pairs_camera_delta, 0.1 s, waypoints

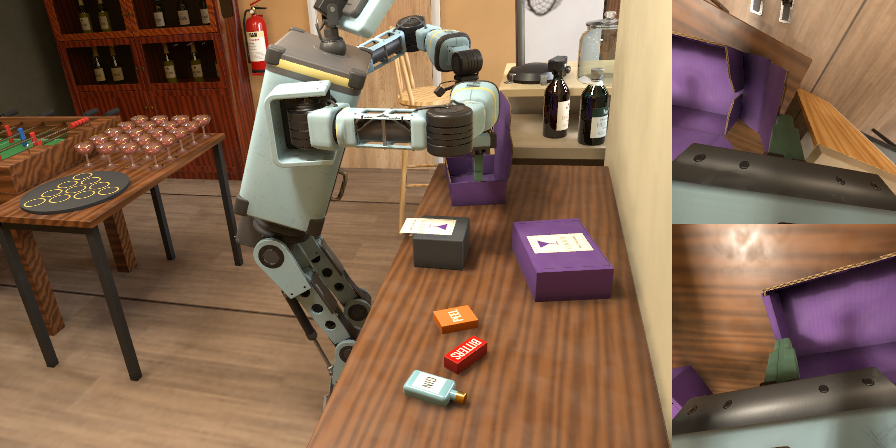R 375 -125 1570, 8 93 35, 12 -36 93, 0. L 400 -283 1824, 9 90 42, 10 -43 90, 0. Base. Camera 675, -10 -90 -43

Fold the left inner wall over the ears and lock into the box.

R: position x=+0 y=+5 z=+3 rotation rx=+0.0 ry=-0.3 rz=+0.1 grip=+1 | L: position x=-6 y=+5 z=-53 rotation rx=-0.3 ry=+0.2 rz=+0.3 grip=+1 | base forward=+1 left=+1 turn_left=+0.0
